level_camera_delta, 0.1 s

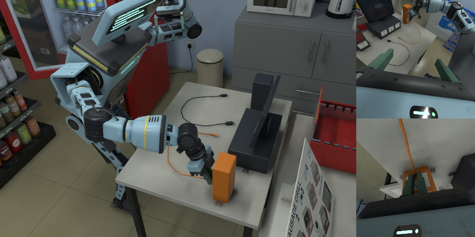R 61 924 753, 36 92 -16, 44 -2 90, 9. L -78 638 1426, 6 50 -86, -100 0 -7, 110. Base. Camera 979, -4 64 77, 100 6 0

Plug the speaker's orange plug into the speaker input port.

R500499500500500499514 L500500500 B500500500
